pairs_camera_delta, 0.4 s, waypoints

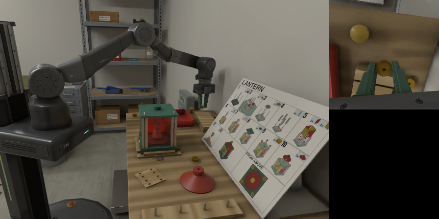R 210 -22 1158, -3 95 33, 92 -10 38, 24. Base. Camera 406, 3 -95 -32

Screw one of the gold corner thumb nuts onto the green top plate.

position x=-80 y=-28 z=-138 rotation rx=+0.8 ry=-23.0 rz=-7.9 grip=-10 | base forward=+0 left=+0 turn_left=+0.0
